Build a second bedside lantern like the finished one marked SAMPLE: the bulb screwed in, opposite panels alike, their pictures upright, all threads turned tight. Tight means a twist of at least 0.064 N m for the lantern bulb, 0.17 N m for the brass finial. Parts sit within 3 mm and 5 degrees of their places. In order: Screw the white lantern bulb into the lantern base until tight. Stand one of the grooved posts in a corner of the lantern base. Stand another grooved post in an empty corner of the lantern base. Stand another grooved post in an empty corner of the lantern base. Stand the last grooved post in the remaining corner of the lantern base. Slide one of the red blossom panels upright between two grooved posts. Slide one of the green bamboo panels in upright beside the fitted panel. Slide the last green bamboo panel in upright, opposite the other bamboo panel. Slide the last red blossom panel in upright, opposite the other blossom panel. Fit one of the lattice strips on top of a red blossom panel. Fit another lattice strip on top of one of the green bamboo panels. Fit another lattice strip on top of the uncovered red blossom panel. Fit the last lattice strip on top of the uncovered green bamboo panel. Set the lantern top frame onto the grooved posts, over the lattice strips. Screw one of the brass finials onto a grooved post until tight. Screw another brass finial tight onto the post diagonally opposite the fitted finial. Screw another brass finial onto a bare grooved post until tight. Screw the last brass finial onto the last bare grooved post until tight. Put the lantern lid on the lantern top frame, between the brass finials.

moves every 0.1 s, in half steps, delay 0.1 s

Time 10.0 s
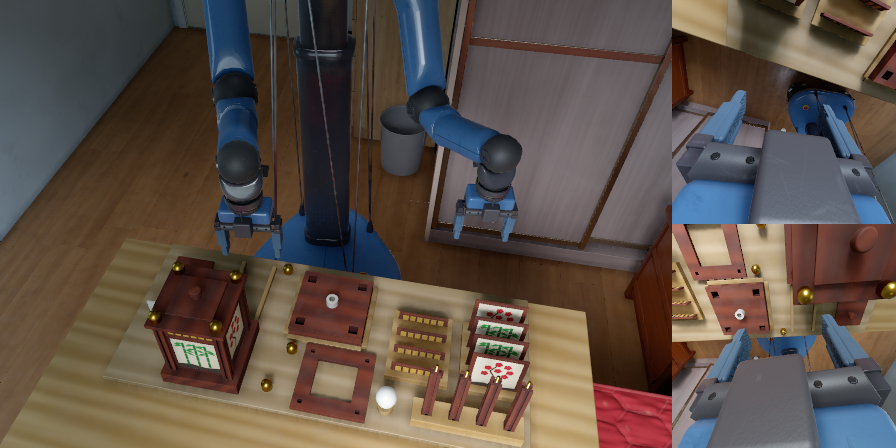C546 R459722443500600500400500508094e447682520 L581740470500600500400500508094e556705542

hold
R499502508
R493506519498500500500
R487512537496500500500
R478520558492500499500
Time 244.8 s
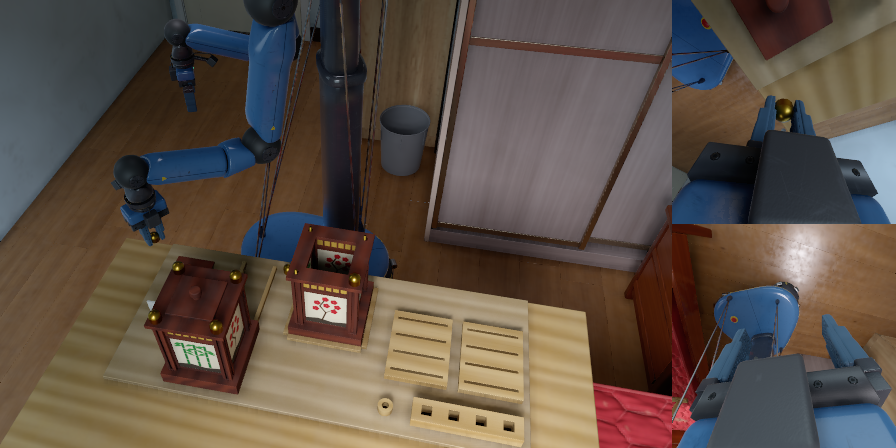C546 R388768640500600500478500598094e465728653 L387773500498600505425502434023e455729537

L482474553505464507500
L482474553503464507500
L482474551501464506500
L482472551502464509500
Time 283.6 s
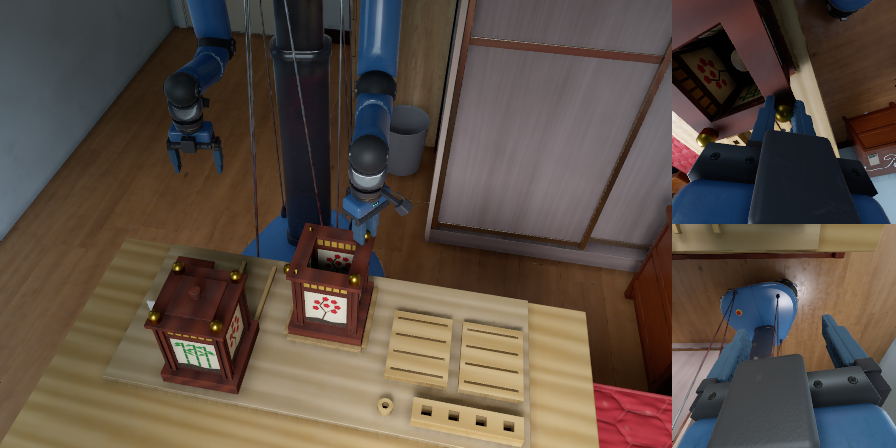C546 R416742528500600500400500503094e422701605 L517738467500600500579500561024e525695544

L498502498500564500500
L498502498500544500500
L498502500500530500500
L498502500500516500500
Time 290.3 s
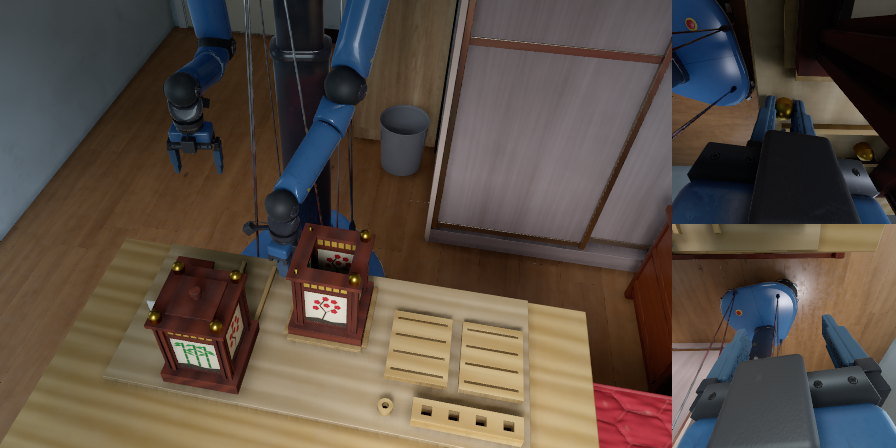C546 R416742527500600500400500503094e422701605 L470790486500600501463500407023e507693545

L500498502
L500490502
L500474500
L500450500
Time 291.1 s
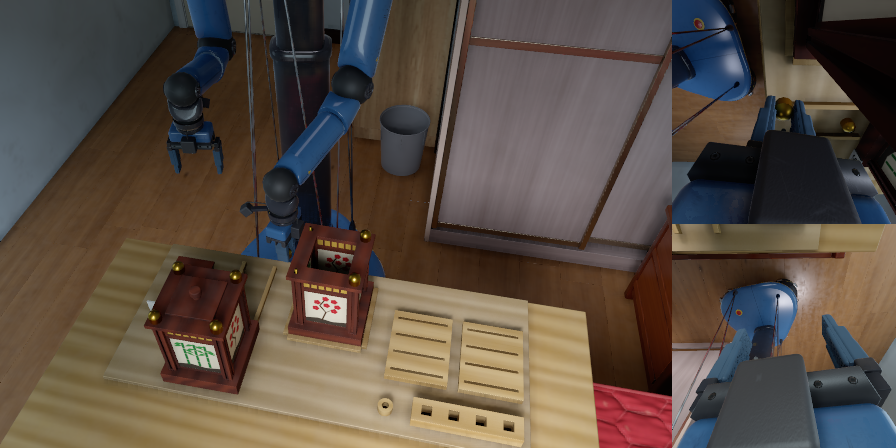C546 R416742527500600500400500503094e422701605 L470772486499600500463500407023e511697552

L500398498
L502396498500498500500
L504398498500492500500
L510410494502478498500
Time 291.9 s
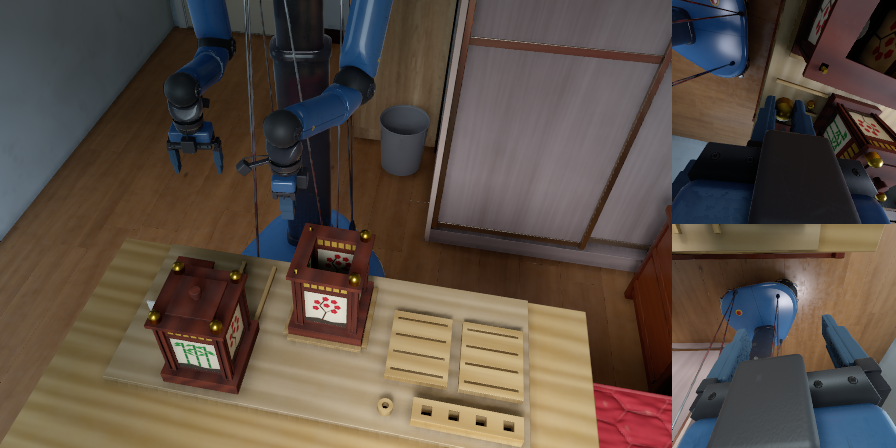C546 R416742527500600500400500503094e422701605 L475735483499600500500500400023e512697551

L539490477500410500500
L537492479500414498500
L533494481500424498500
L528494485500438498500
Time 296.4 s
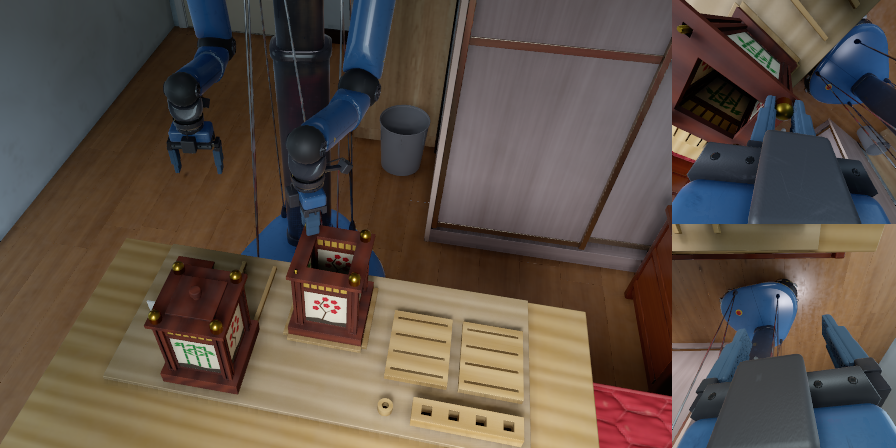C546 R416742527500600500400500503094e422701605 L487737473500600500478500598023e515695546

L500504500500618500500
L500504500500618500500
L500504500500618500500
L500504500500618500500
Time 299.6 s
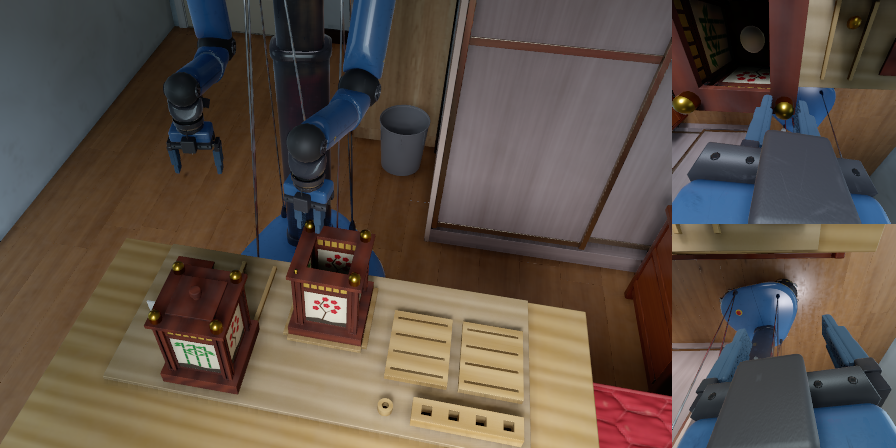C546 R416742527500600500400500503094e422701605 L487736473500600500403500525031e515695546

L500500500500384500500
L500500502500384500500
L500500502500384500500
L500500500500384500500
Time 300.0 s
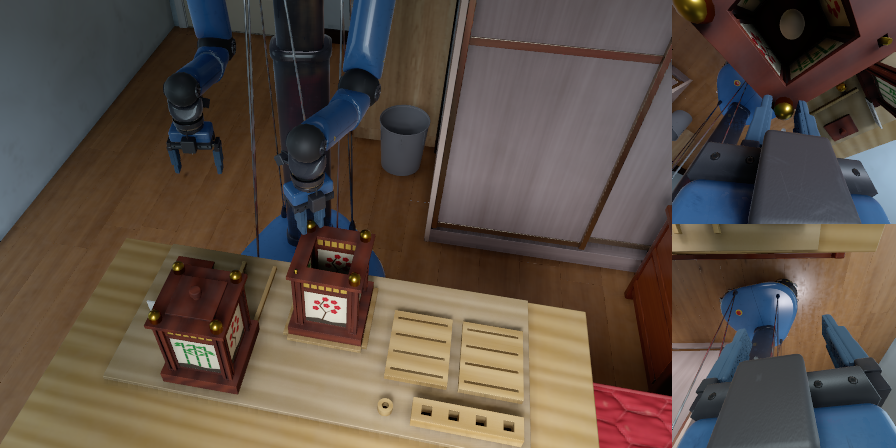C546 R416742527500600500400500503094e422701605 L487736473500600500420500441031e515695546

L500500500500384500500
L500498500500386500500
L500498500500384500500
L500500500498384500500
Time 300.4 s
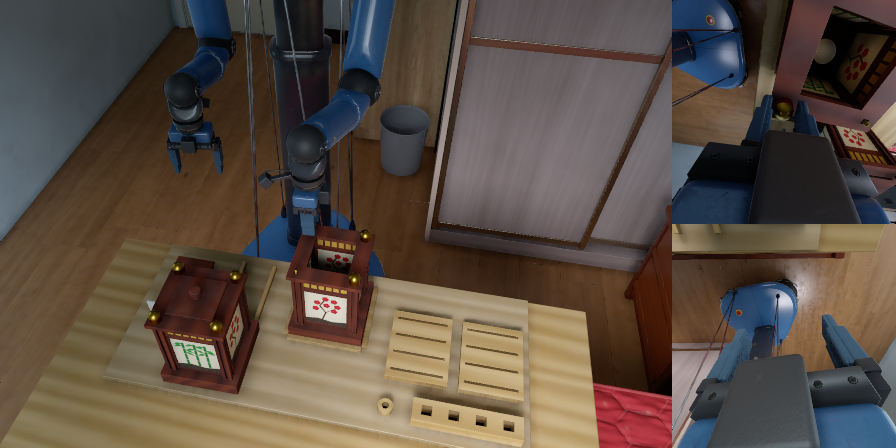C546 R416742527500600500400500503094e422701605 L487736473500600501496501400031e515695546

L500500500498384500500
L500500500500390500500
L500500500500412500500
L500500500500438500469
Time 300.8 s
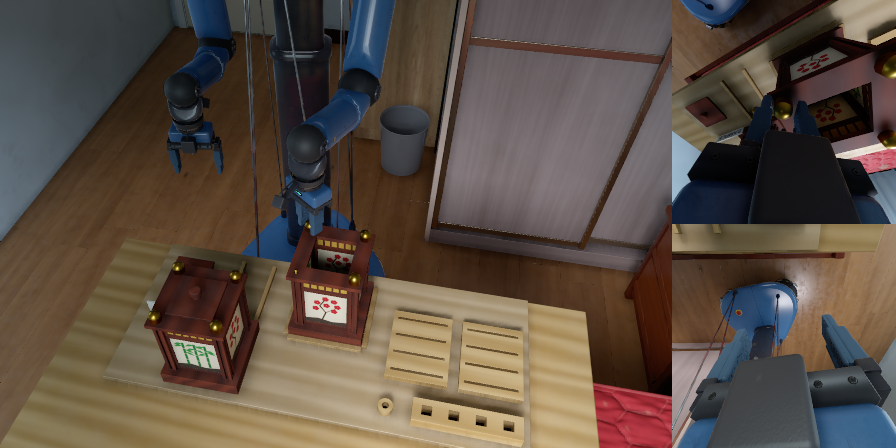C546 R416742527500600500400500503094e422701605 L487736473500600500572500431031e515695546

L500498500500468500500
hold
hold
L500500502500500500500
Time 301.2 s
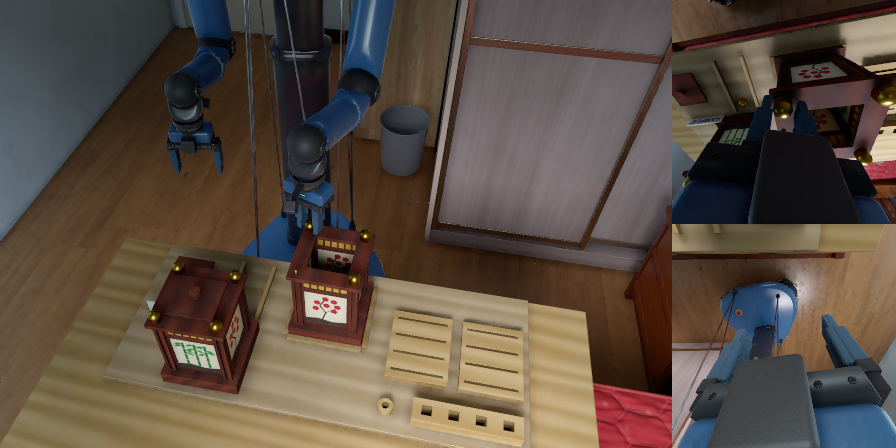C546 R416742527500600500400500503094e422701605 L487736473500600500585500447024e515695546

hold
L500500500500506500500
L500502500500540500500
L500504500500576500500
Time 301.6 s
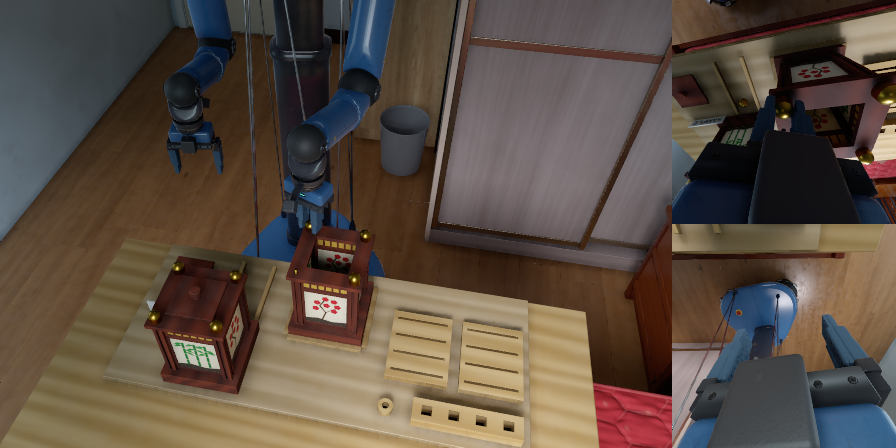C546 R416742527500600500400500503094e422701605 L487736473500600500582500442024e515695546

L500506500500600500500
L500508500500612500500
L500508500500616500500
L500508500500616500500
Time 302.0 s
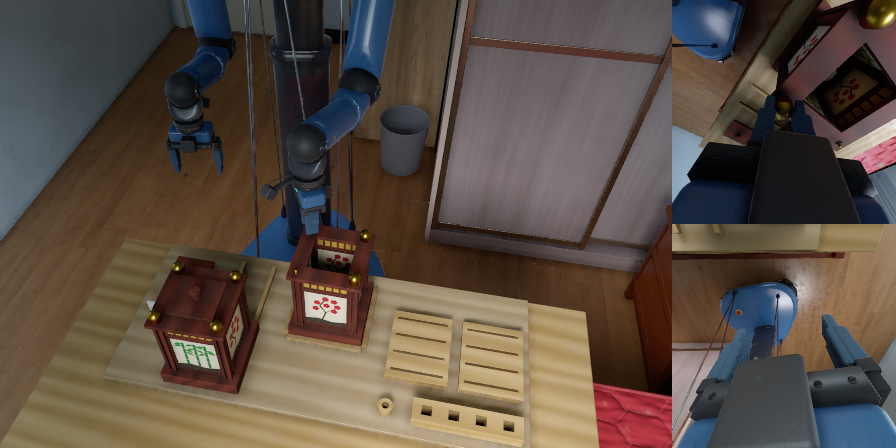C546 R416742528500600499400500503094e422701605 L487736473500600500518500402024e515695546

L502508500500616500500
L502508500500618500500
L500508500500618500500
L500508500500616500500
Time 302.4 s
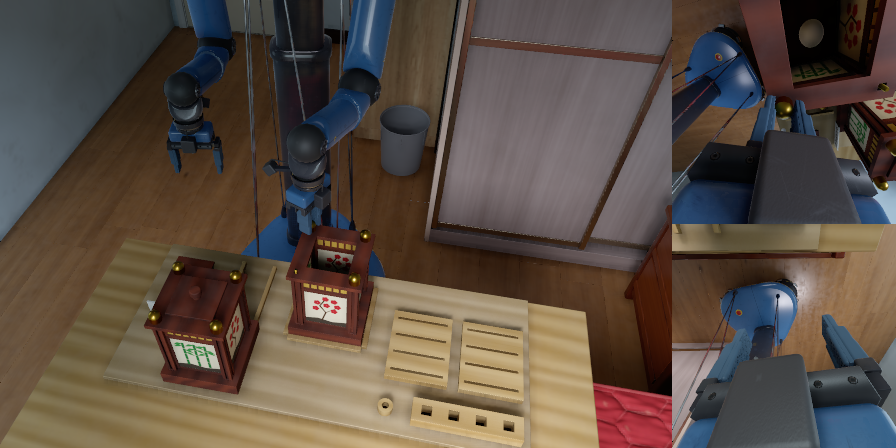C546 R416742528500600500400500503094e422701605 L487736473500600500434500425024e515695546

L500508500500616500500
L502508500500616500500
L500508500500618500500
L500508500500616500500
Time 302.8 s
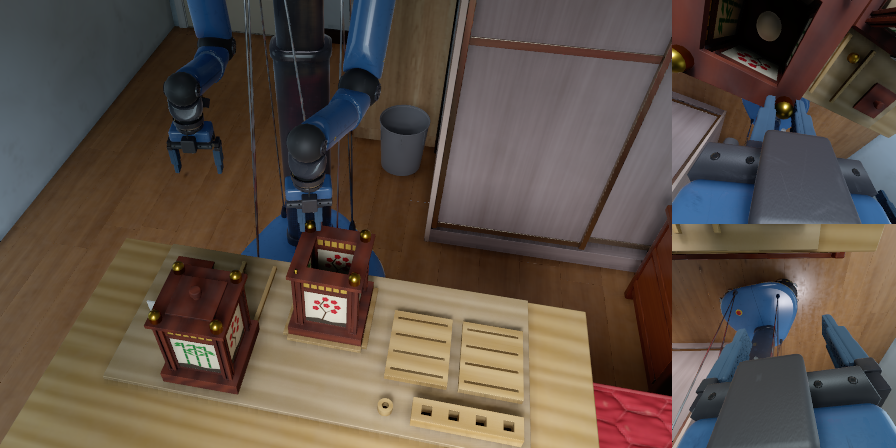C546 R416742528500600500400500503094e422701605 L487736473500600500400500503024e515695546

L500508500500616500500
L502508500500616500500
L500508500500616500500
L500508500500618498500
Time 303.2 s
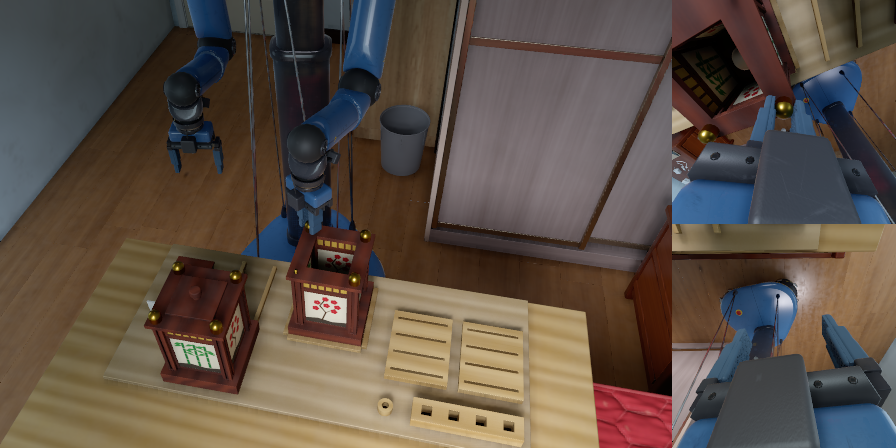C546 R416742528500600500400500503094e422701605 L487736473499600500440500580024e515695546

L500508500500618498500
L500508500500618500500
L500508500500616500500
L500508500500616500500
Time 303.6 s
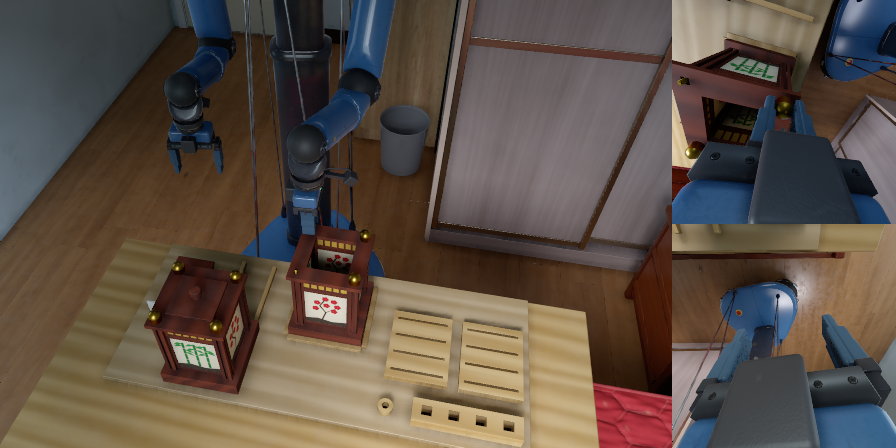C546 R416742528500600500400500503094e422701605 L487737473500600500525500597024e515695546

L500508500500616500500
L500508502500618500500
L500508502500618500500
L500508500500612500500
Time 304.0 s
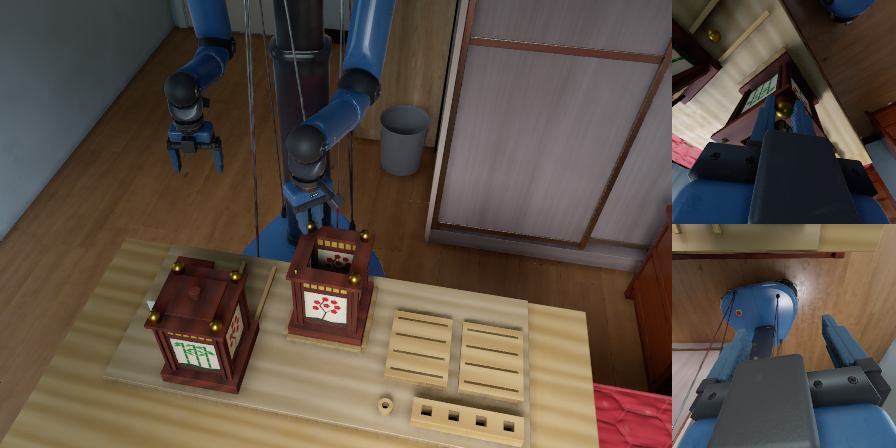C546 R416742528500600500400500503094e422701605 L487737473500600500591500541024e515695546

L500508500500590500500
L502508500500562500500
L502508500500532500500
L500508500500510500500
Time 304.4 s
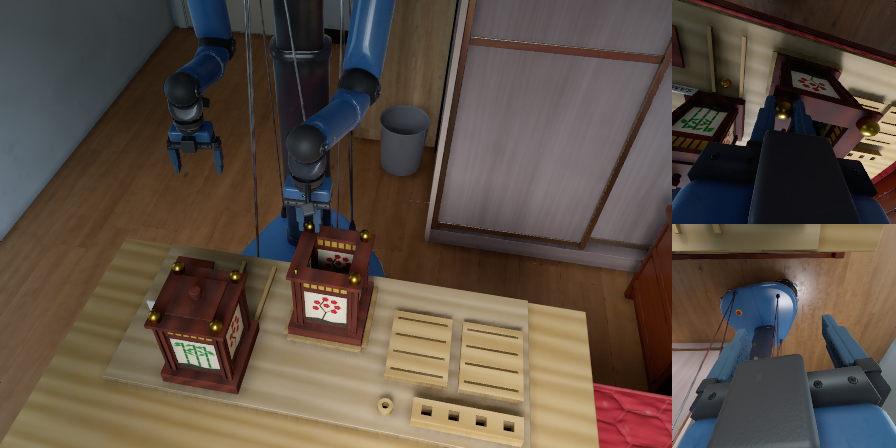C546 R416742528500600500400500503094e422701605 L487737473500600500599500483024e515695546

hold
hold
L502508502500500500510
L502508502500500500507
hold
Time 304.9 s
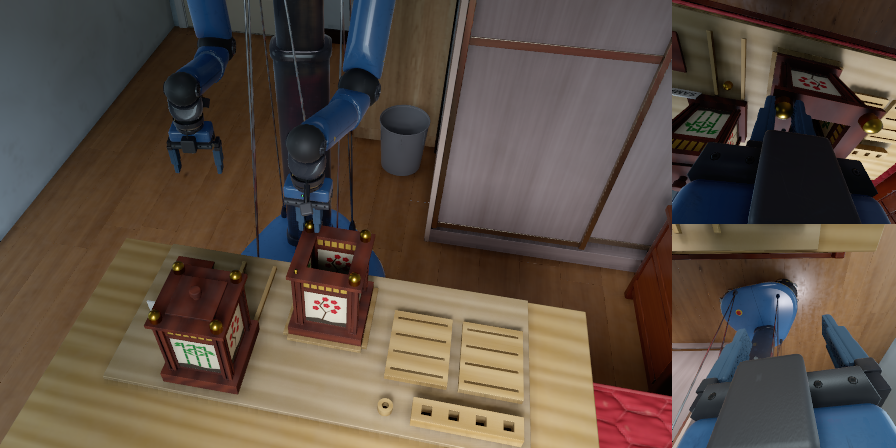C546 R416742528500600500400500503094e422701605 L487737473500600500598500481024e515695546

L500508500
hold
hold
L500498500500494500500
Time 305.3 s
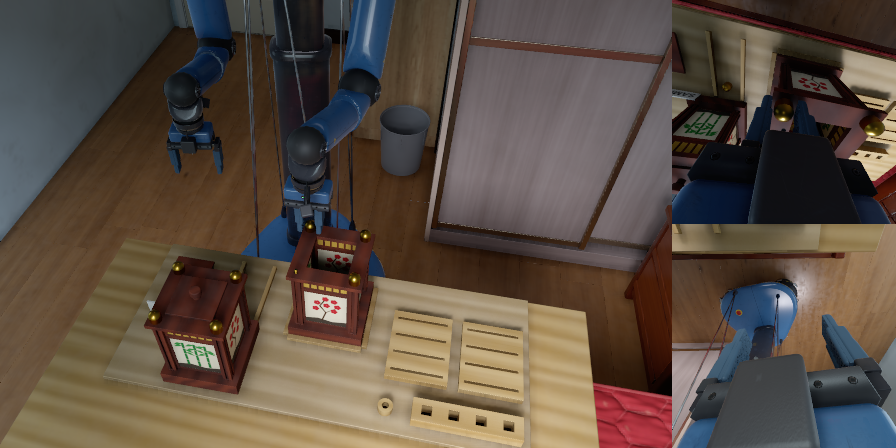C546 R416742527500600500400500503094e422701605 L487738473500600500598500481031e515695546

L500498502500460500500
L500498502500424500500
L500498500500402500500
L500498498500390500500
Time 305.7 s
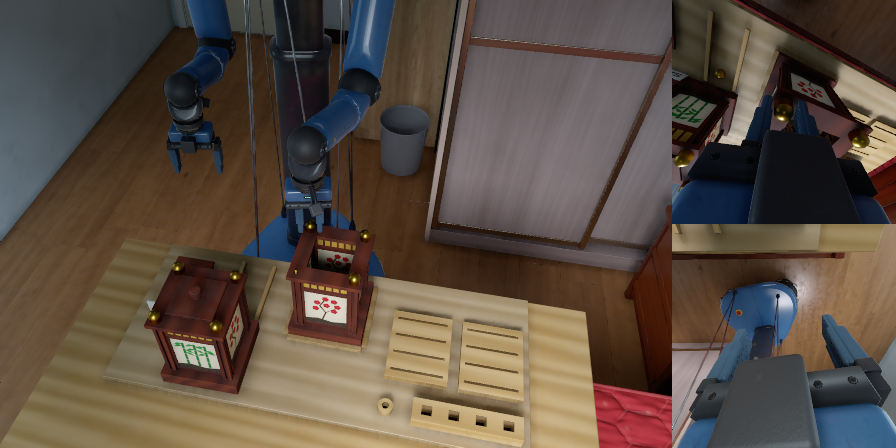C546 R416742527500600500400500503094e422701605 L487737473500600500599500512031e515695546

L500498500500384500500
L500498502500384500500
L500498502500384500500
L500498500500384500500
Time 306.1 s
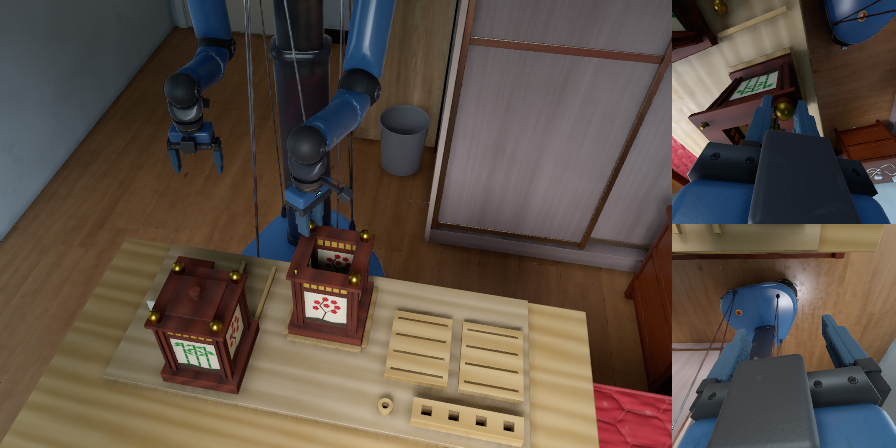C546 R416742527500600500400500503094e422701605 L487737473500600500555500583031e515695546

L500498500500384500500
L500498500500384500500
L500500500500384500500
L500500500502384500500
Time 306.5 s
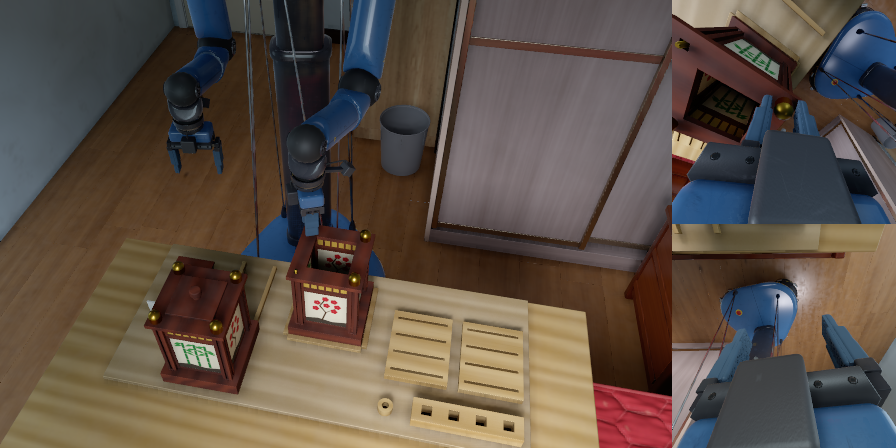C546 R416742527500600500400500503094e422701605 L487737473500600500469500595031e515695546

L500498500502386500500
L500498500500384500500
L500500500500384500500
L500500500500384500500
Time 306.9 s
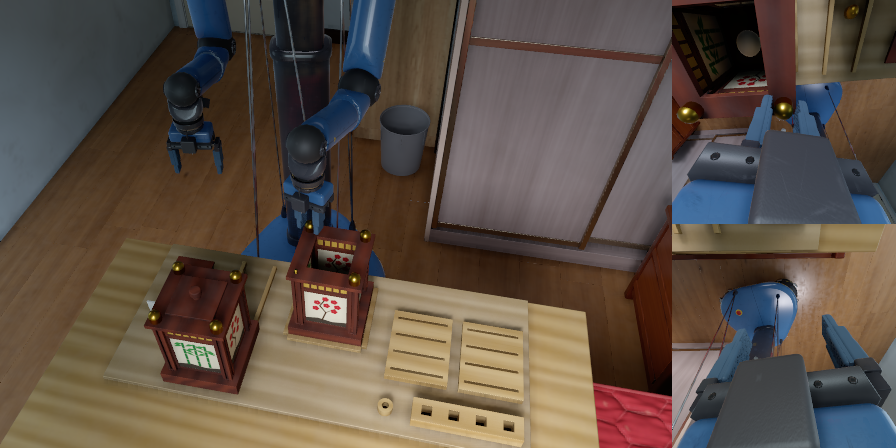C546 R416742527500600500400500503094e422701605 L487737473500600500407500536031e515695546

L500498500500384500500
L500498500500386500500
L500500502500384500500
L500500502500384500500
